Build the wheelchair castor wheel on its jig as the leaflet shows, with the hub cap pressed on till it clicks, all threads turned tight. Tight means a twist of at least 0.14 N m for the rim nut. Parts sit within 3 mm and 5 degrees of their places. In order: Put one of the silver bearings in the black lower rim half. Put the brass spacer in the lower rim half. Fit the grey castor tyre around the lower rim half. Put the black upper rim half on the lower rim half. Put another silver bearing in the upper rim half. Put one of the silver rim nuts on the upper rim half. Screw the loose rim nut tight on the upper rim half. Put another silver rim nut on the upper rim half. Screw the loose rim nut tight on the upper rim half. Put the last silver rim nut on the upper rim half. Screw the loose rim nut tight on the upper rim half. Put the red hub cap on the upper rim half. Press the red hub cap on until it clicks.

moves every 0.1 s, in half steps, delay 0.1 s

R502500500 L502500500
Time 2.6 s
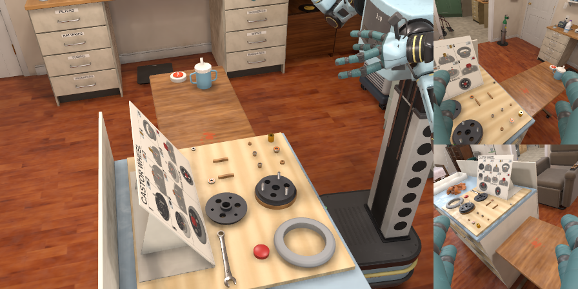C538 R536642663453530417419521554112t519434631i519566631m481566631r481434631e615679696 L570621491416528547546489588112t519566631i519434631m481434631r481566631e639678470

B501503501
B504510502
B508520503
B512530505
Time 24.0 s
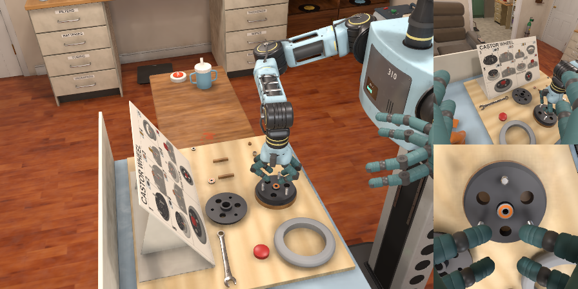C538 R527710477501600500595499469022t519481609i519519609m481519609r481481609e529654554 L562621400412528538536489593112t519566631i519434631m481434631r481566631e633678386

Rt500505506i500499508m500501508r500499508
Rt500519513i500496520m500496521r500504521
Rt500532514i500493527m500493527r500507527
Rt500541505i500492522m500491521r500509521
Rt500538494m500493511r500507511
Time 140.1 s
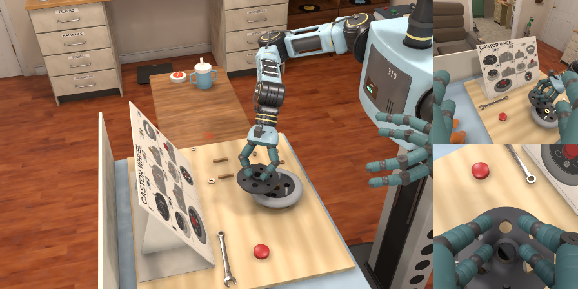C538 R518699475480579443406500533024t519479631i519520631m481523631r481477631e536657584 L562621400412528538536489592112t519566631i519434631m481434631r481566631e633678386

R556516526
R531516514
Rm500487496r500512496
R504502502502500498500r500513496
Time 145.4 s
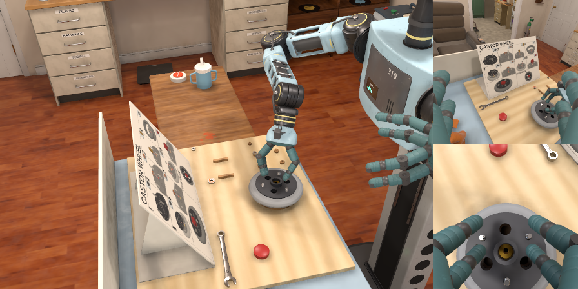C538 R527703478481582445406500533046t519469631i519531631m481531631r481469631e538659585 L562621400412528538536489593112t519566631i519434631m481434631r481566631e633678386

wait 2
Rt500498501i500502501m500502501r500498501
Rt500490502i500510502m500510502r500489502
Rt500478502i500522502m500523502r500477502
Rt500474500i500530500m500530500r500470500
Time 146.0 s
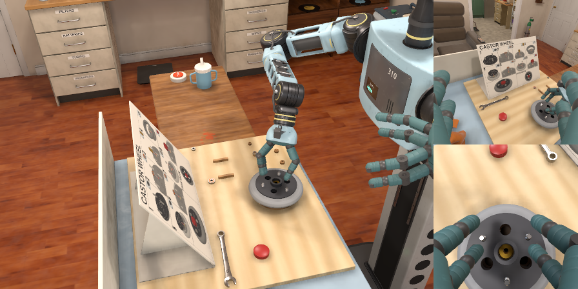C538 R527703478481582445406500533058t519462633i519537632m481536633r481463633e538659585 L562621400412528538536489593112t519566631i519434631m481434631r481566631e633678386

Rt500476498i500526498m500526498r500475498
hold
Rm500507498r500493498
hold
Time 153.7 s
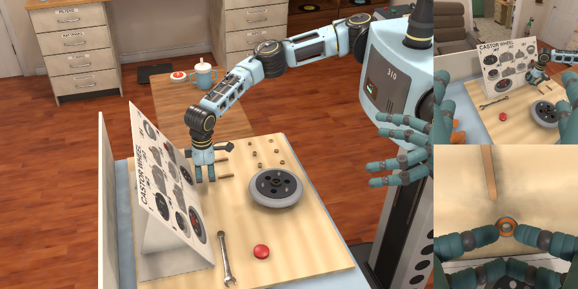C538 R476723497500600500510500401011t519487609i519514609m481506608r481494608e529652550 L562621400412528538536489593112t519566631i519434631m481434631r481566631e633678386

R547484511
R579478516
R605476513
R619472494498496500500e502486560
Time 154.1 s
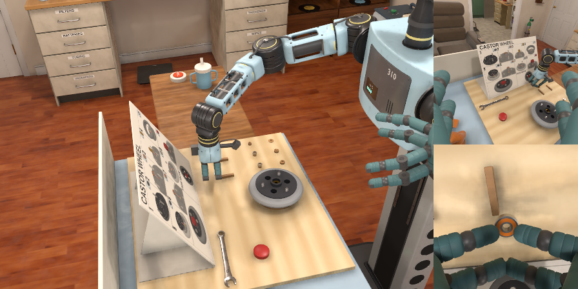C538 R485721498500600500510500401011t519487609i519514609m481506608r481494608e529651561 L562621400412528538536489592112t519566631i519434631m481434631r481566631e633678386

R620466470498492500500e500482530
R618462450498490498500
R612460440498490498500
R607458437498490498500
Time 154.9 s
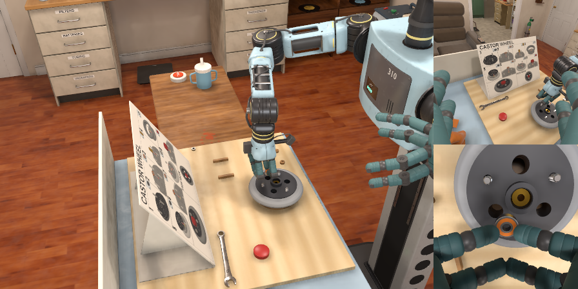C538 R520710482499600498519499402011t519487609i519514609m481506608r481494608e528647559 L562621400412528538536489593112t519566631i519434631m481434631r481566631e633678386

hold
hold
hold
hold
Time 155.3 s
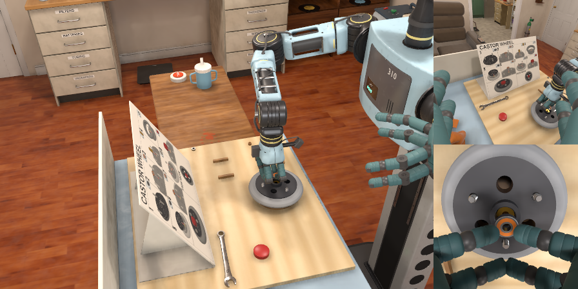C538 R523711481500600498521498402011t519487609i519514609m481506608r481494608e528648558 L562621400412528538536489593112t519566631i519434631m481434631r481566631e633678386

R502510504
R502520504498500500500
R502522504
R502516504
hold
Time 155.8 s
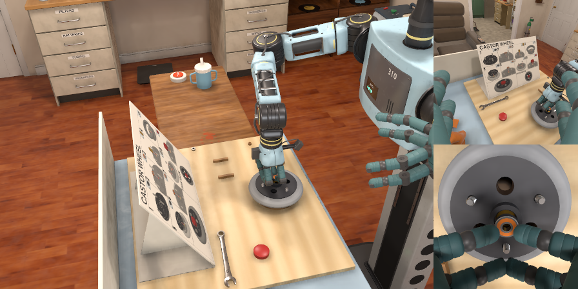C538 R523714481500600497521497402011t519487609i519514609m481506608r481494608e528650558 L562621400412528538536489593112t519566631i519434631m481434631r481566631e633678386

R502504502
hold
Rt500504498i500492494
hold
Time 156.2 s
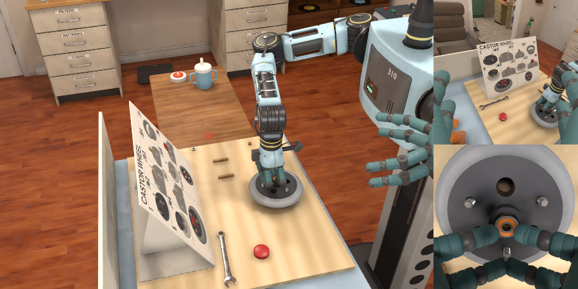C538 R523715481500600497521497402011t519487609i519514609m481506608r481494608e528650558 L562621400412528538536489593112t519566631i519434631m481434631r481566631e633678386

hold
hold
R502500504
hold
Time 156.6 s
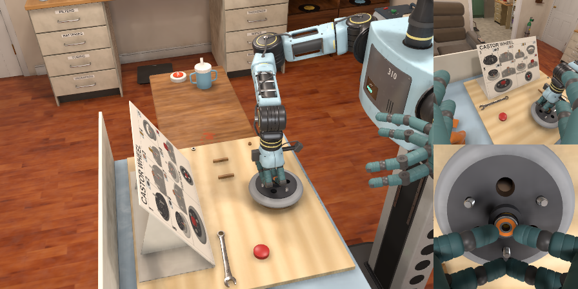C538 R523715481500600497521497402011t519487609i519514608m481506608r481494608e528650558 L562621400412528538536489593112t519566631i519434631m481434631r481566631e633678386

R502502504
hold
R502502502
hold
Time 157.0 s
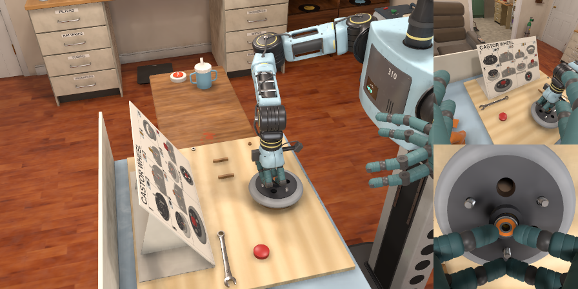C538 R523715481500600497521497402011t519487609i519514608m481506608r481494608e528650558 L562621400412528538536489593112t519566631i519434631m481434631r481566631e633678386

R502504502i500493496
hold
hold
hold
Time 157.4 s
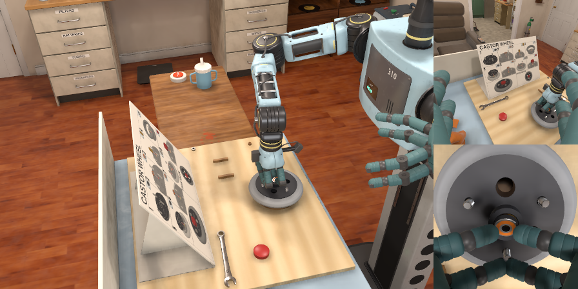C538 R523716481500600497521497402011t519487609i519514608m481506608r481494608e529650558 L562621400412528538536489593112t519566631i519434631m481434631r481566631e633678386

hold
R502496502502500506500t500506495i500491494m500494495r500506495
R502494502501500512500t500507495i500490494m500493495r500507495
R502492502503500518500
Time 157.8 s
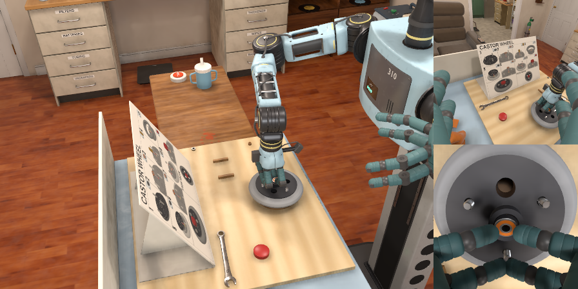C538 R523716481499600498521498402011t519487609i519514609m481506608r481494607e529650558 L562621400412528538536489593112t519566631i519434631m481434631r481566631e633678386

R502492502503500520500i500490493
R502492502502500522500
R502494502503500520500e497482490
R502496502501500514500
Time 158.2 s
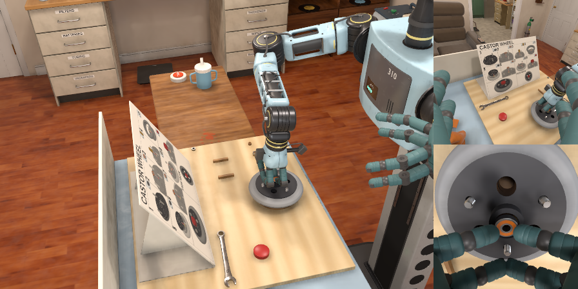C538 R523715481488599499521502402011t519487609i519514609m481506607r481494607e528649557 L562621400412528538536489593112t519566631i519434631m481434631r481566631e633678386

hold
hold
hold
hold
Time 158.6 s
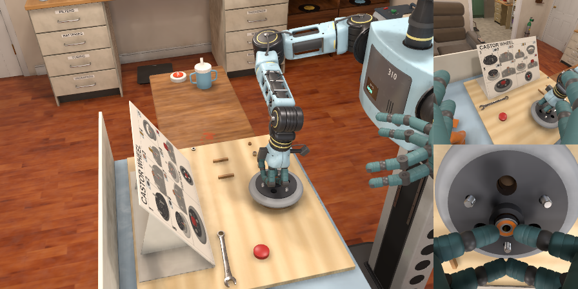C538 R523714481482598500520504402011t519487609i519514609m481506607r481494607e528647556 L562621400412528538536489593112t519566631i519434631m481434631r481566631e633678386

hold
hold
R500500502
R500502502
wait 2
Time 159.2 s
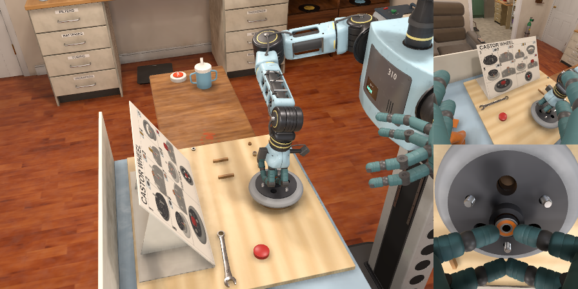C538 R523714481482598500521504402011t519487609i519514609m481506607r481494607e528647556 L562621400412528538536489593112t519566631i519434631m481434631r481566631e633678386

hold
R502500504496506498500
R502500504490512497500
R502500506492518497500
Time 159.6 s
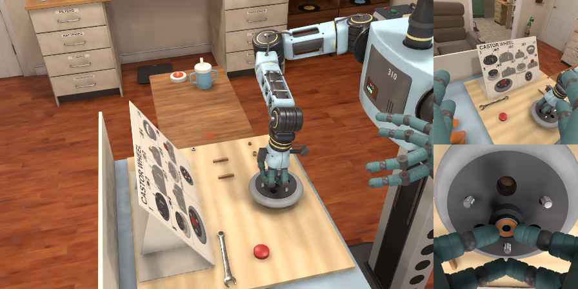C538 R523715481483598499519502402011t519487609i519514609m481506607r481494607e528647557 L562621400412528538536489593112t519566631i519434631m481434631r481566631e633678386

R502500506494520500500
R502500506498520500500
R502500504500518500500
R502500504500512500500
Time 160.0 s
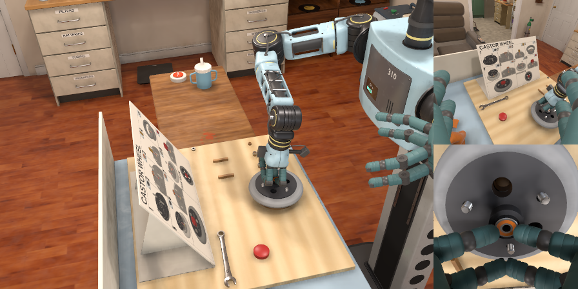C538 R523715481483599498509499400011t519487609i519514609m481506607r481494607e528648558 L562621400412528538536489593112t519566631i519434631m481434631r481566631e633678386

hold
hold
hold
R502500502
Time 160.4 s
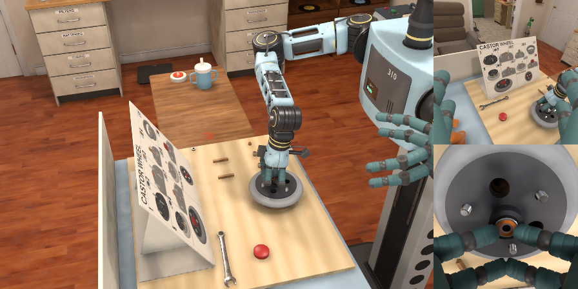C538 R523715482483599499503499400011t519487609i519514609m481506607r481494607e528648558 L562621400412528538536489593112t519566631i519434631m481434631r481566631e633678386

R500502502
hold
hold
R502500502
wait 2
Rt500503498i500494496m500496497r500504497
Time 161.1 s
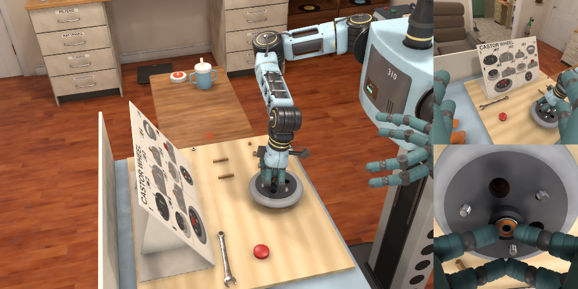C538 R523715482483599499503499400011t519487609i519514609m481506607r481494607e528649558 L562621400412528538536489593112t519566631i519434631m481434631r481566631e633678386

Rt500501500i500501500m500499500r500499500
Rt500498500i500502500m500502500r500498500
Rt500495500i500505500m500504500r500496500
Rt500493500i500507500m500511500r500490500
Rt500496500m500511501r500490501
Rr500492501
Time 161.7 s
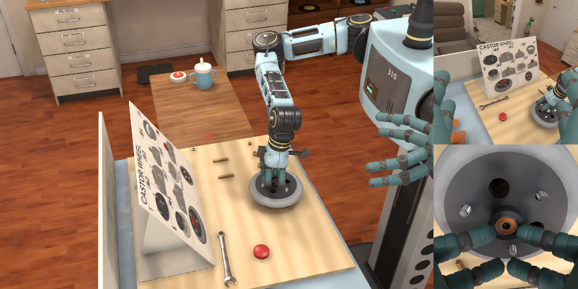C538 R523715482483599499504499400021t519482609i519520609m481513608r481487608e528649558 L562621400412528538536489593112t519566631i519434631m481434631r481566631e633678386

Ri500499500
R502496502
R502492502m500501500
R502484502500502498500
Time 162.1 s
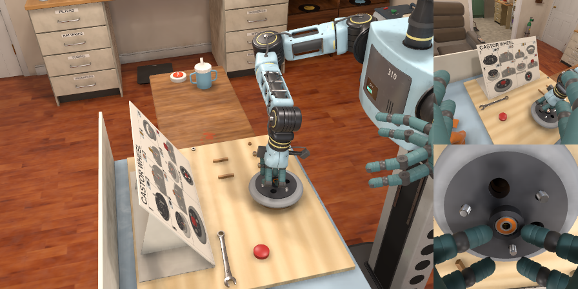C538 R523715482483599499504499400023t519481609i519520609m481518609r481482609e528649558 L562621400412528538536489593112t519566631i519434631m481434631r481566631e633678386

R502476502501502492500
R504466502501500484500
R504456502502500478500
R504456502502500478500
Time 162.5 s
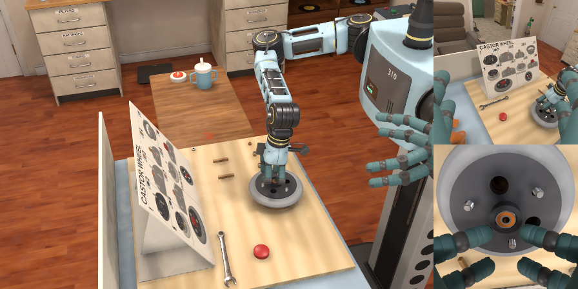C538 R523711482489599499503499400022t519481609i519520609m481519609r481482609e528647558 L562621400412528538536489593112t519566631i519434631m481434631r481566631e633678386

R504462502501500482500
R504474502501500486500
R502486502
hold
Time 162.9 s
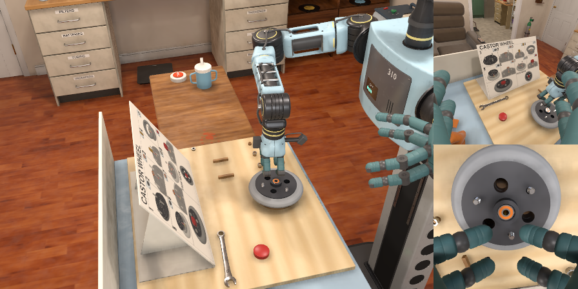C538 R524705482499600500503500400022t519481609i519519609m481519609r481482609e528646558 L562621400412528538536489593112t519566631i519434631m481434631r481566631e633678386

hold
hold
R500504524500498500500t500499500m500501500r500499500
R499510550500494500500
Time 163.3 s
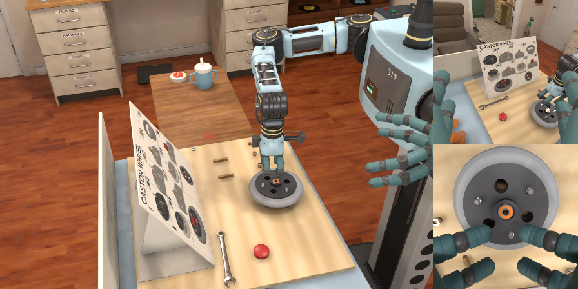C538 R524704482500600500503500400022t519481609i519519609m481519609r481482609e528646558 L562621400412528538536489593112t519566631i519434631m481434631r481566631e633678386

R494518580500492500500
R493524598500490500500e514498587
R492526610500488500500
R492526616500488500500
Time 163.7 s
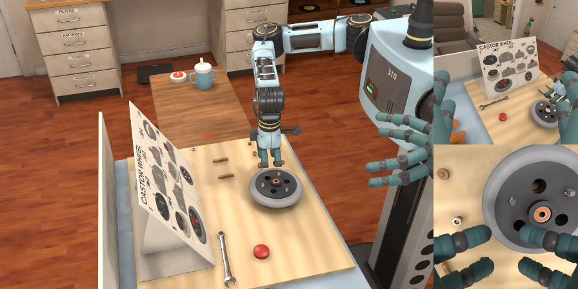C538 R522708497500600500509500400023t519480609i519519609m481520609r481481609e530646574 L562621400412528538536489592112t519566631i519434631m481434631r481566631e633678386

R494528618502486500500
R494528618502486500500
R494528616502488500500
R493526606502490500500
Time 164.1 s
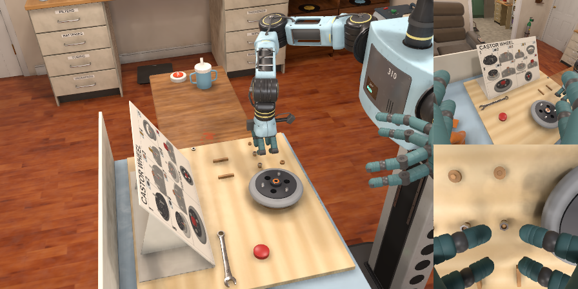C538 R521713517500600500517500401023t519480609i519519609m481520609r481481609e538646591 L562621400412528538536489592112t519566631i519434631m481434631r481566631e633678386

R494530582502492500500
R496534552
R500526528500496500500
R501512510500498500500
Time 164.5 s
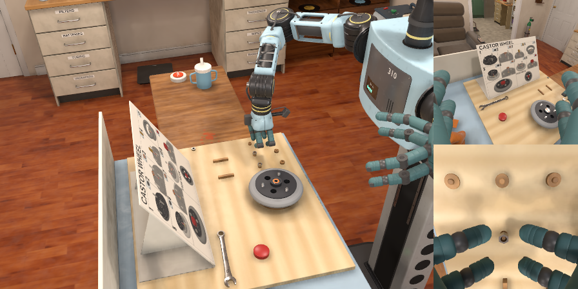C538 R520719529500600500521500402023t519480609i519519609m481520609r481481609e544647599 L562621400412528538536489593112t519566631i519434631m481434631r481566631e633678386

R502502504
hold
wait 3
R500500498
hold
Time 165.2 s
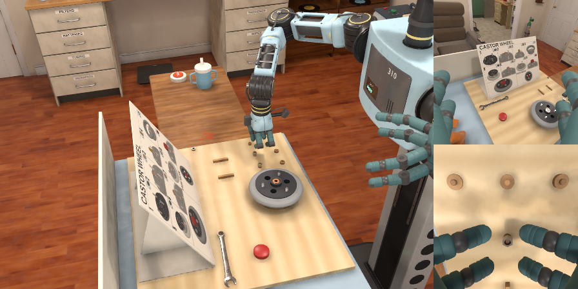C538 R520719529500600500521500402023t519480609i519519609m481520609r481481609e544647600 L562621400412528538536489593112t519566631i519434631m481434631r481566631e633678386

hold
hold
hold
R504520500
R504540500
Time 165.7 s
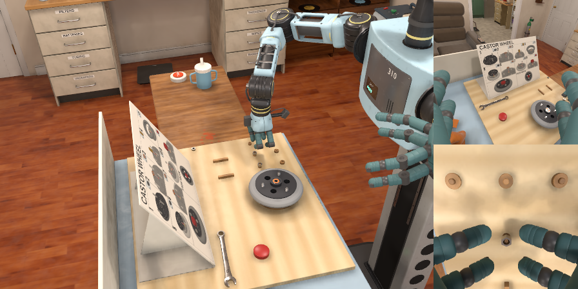C538 R520719529500600500521500402023t519480609i519519609m481520609r481481609e544647599 L562621400412528538536489593112t519566631i519434631m481434631r481566631e633678386

R504550500
R502550500e495512490
R502540502500500500500
R502530502
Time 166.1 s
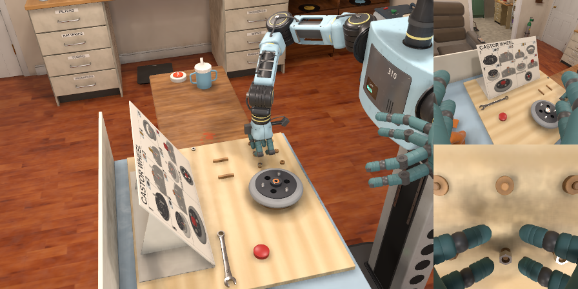C538 R520728528500600500521500402023t519480609i519519609m481520609r481481609e543650598 L562621400412528538536489593112t519566631i519434631m481434631r481566631e633678386

R502518502
hold
hold
Rr500500501
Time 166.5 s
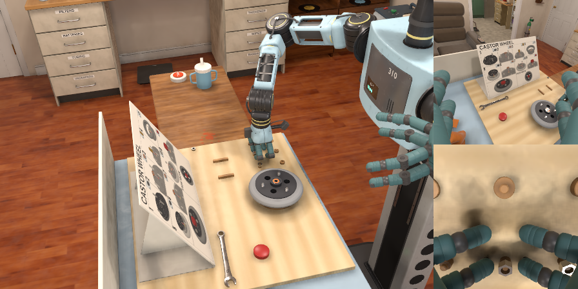C538 R520730528500600500521500402023t519480609i519519609m481519609r481481609e543651597 L562621400412528538536489593112t519566631i519434631m481434631r481566631e633678386

Rt500500501m500500501
hold
R502498502i500501501
R502486502r500499501
R502480502t500500501
R502482502
Rt500500499
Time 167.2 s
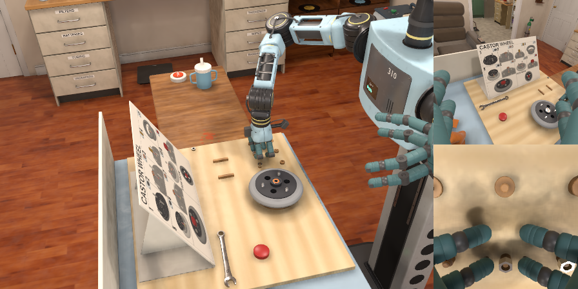C538 R520729528500600500521500402023t519480610i519520609m481519609r481480609e543650598 L562621400412528538536489593112t519566631i519434631m481434631r481566631e633678386

hold
hold
hold
Rt500505501i500495500m500495500r500505500
hold
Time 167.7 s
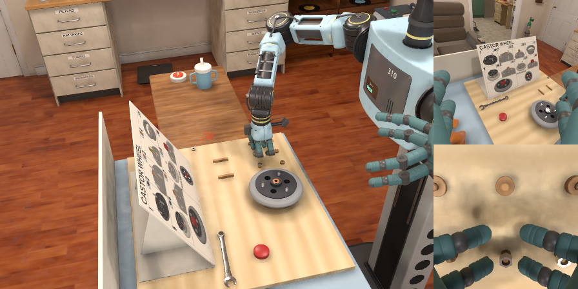C538 R520728528500600500521500402021t519481609i519519609m481519609r481481610e543650598 L562621400412528538536489593112t519566631i519434631m481434631r481566631e633678386

Rt500505500i500495499m500495499r500506499
Rt500505500i500495500m500495500r500505500
Rt500505500i500495500m500495500r500505500
Rt500505500i500495500m500495500r500505500
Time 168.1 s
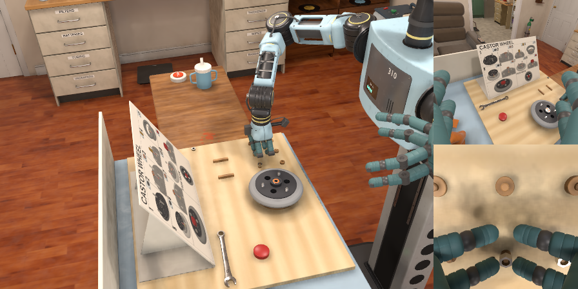C538 R521727528500600500521500402008t519488609i519513609m481512609r481488609e543650598 L562621400412528538536489593112t519566631i519434631m481434631r481566631e633678386

Rt500505500i500495500m500495500r500505500
Rt500505500i500495500m500500499r500500499
Rt500505500i500495500m500501500r500499500
Rt500501499i500499499m500498499r500502499
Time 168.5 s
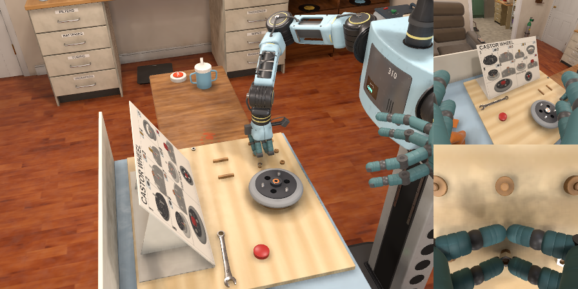C538 R521727528500600500521500402000t519494610i519508609m481510609r481490609e543650598 L562621400412528538536489593112t519566631i519434631m481434631r481566631e633678386

Rt500501498i500498498m500496499r500504499
hold
R502498502r500504499
hold
R502496502m500496498r500504498
R502490500
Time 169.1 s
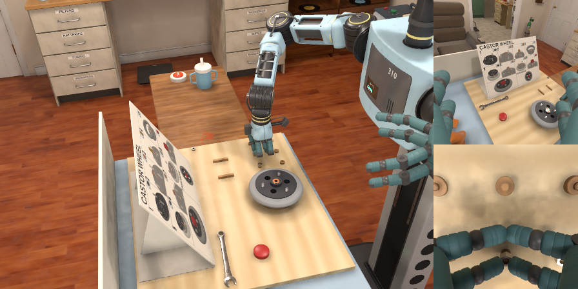C538 R521727528500600500521500402000t519494608i519507609m481510609r481490610e543650598 L562621400412528538536489593112t519566631i519434631m481434631r481566631e633678386

R502480500
R502470500
R502472502
R500482502
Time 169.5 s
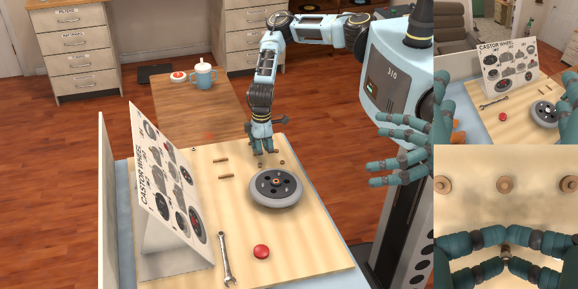C538 R521724528500600500521500402000t519494608i519507609m481510610r481490610e543649598 L562621400412528538536489593112t519566631i519434631m481434631r481566631e633678386

hold
hold
R502498500
hold
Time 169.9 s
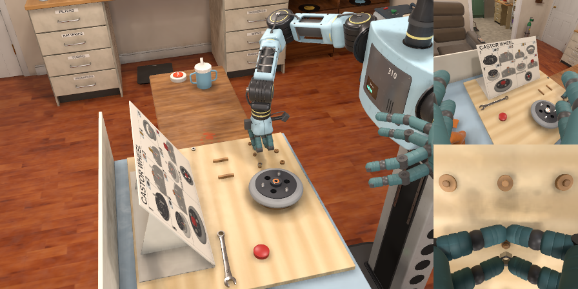C538 R520722528500600500521500402000t519494608i519507609m481510610r481490610e543648599 L562621400412528538536489593112t519566631i519434631m481434631r481566631e633678386

R504496498500498500500
R509488483500490500500
R515478459500476500500
R525470428500460500500
R535468402500446500500
